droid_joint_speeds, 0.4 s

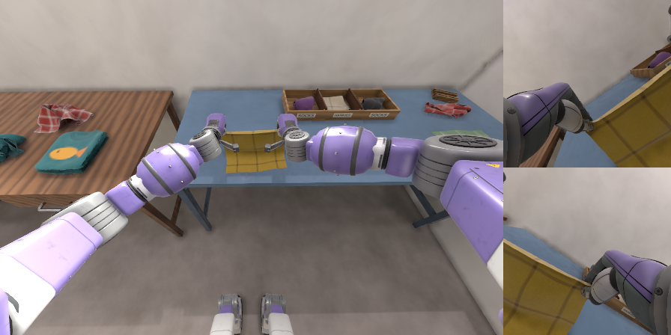R joints 83 34 -99 88 -8 -55 103, 635 -115 141, 52 0 -86, 86 0 52, 0, tips 16 45 122, 21 57 125, 5 54 124, -13 62 121. L joints 55 28 -55 87 -14 -49 68, 637 112 142, 52 0 -86, -86 1 -52, 0, tips 13 -40 125, 17 -52 126, 4 -49 126, -13 -47 121. Torso joints 496. Base. Head 0 54. Camera 122 0 600, 59 0 -81, 0 -100 0

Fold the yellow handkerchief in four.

[-0.05, -0.06, 0.02, -0.13, -0.10, 0.06, 0.06, 1.00, 0.000, 0.000, 0.000, 0.000, 0.000, 0.000, 0.000, 0.000, 0.000, 0.000, 0.000, 0.000, 0.00, -0.06, 0.01, -0.14, -0.09, 0.10, 0.05, 1.00, 0.000, 0.000, 0.000, 0.000, 0.000, 0.000, 0.000, 0.000, 0.000, 0.000, 0.000, 0.000, 0.000, 0.000, 0.000, 0.000, 0.00, 0.00]
